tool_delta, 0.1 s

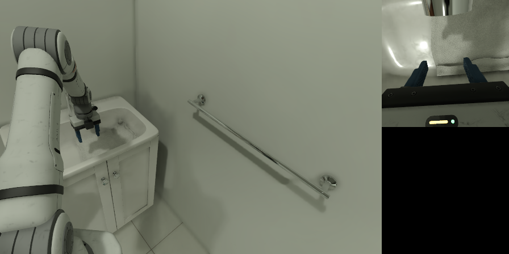R -377 689 706, 0 100 -1, 72 0 69, 70. Camera 1532, 10 62 78, 99 -16 0

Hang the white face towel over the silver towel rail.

R502500548500500500500
